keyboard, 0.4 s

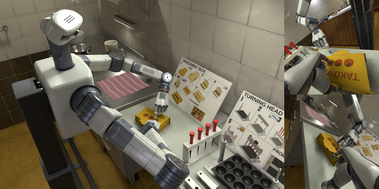R -8 907 963, 4 97 26, 13 -26 96, 55, tips 15 -1 125, 15 95 125, 7 44 74, -10 41 66, -21 39 59. L 34 896 1122, -20 97 -14, 16 17 97, 55, tips 15 0 124, 15 -95 125, 6 -43 74, -10 -40 66, -22 -39 59. Base. Camera 953, -3 55 83, 100 6 0

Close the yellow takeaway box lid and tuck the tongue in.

R> a15 r34 w39 i11 q2 l1 x1 L> f3 index 0 0 1
